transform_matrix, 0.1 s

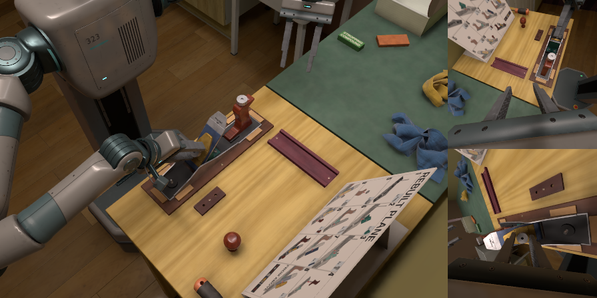R 420 -14 80, 1 71 -71, -40 -65 -65, 37. L 471 323 193, 25 -44 -86, -87 -50 0, 58. Base. Camera 906 -346 959, -41 37 -83, 70 72 -3
right matrix: 0.915 -0.403 0.006 0.420 -0.288 -0.645 0.708 -0.014 -0.281 -0.649 -0.707 0.080; gripper: 0.037
left matrix: 0.430 -0.868 0.249 0.471 -0.750 -0.497 -0.437 0.323 0.503 0.001 -0.864 0.193; gripper: 0.058
base: 0.000 0.000 0.000

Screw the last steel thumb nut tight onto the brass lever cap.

right matrix: 0.985 0.173 0.007 0.419 0.117 -0.696 0.709 -0.015 0.128 -0.697 -0.705 0.079
